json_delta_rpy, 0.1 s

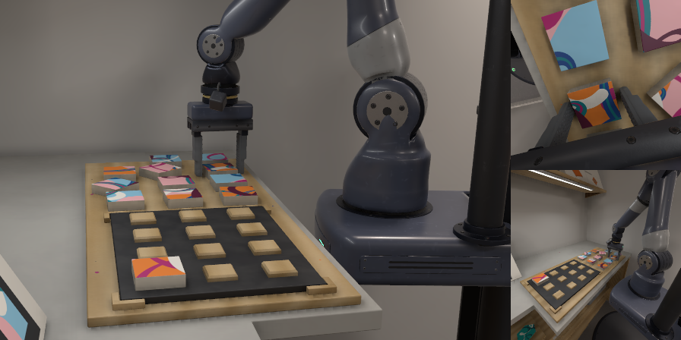R 346 -93 26, 0 1 -100, 96 27 0, 67. Camera 323 1143 338, -3 -97 -25, -100 3 2

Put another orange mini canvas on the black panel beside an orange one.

{"arm": {"grip": 0.41}}
